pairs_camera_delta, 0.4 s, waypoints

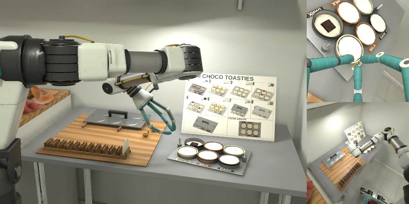R 73 112 1362, 69 73 3, -11 14 -98, 13, tips 0 -14 198, 10 6 198, -11 6 198. Base. Camera 1421, 1 -95 -32

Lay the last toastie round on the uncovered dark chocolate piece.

position x=-43 y=-9 z=-9 rotation rx=+25.9 ry=+26.9 rz=+15.6 grip=+9 thumb thumb_x=+0 thumb_y=-3 thumb_z=+1 index index_x=+5 index_y=+3 index_z=+3 middle middle_x=-4 middle_y=+3 middle_z=+2 | base forward=+0 left=+0 turn_left=+0.0
